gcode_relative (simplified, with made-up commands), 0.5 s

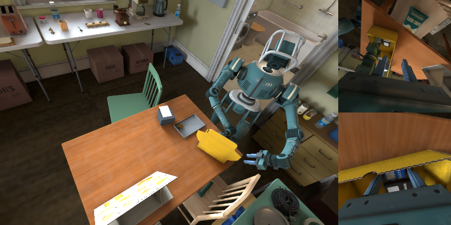R 483 23 17, 1 0 -100, -3 100 0, 67. L 599 194 215, -6 -59 -81, 100 2 -9, 40. Base. Camera 1362 -53 1147, -59 -28 -76, -58 80 16

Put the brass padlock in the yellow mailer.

T1 G91 G1 X2.1 Y-25.2 Z88.7 A0.0 B0.0 C0.0 S61.7
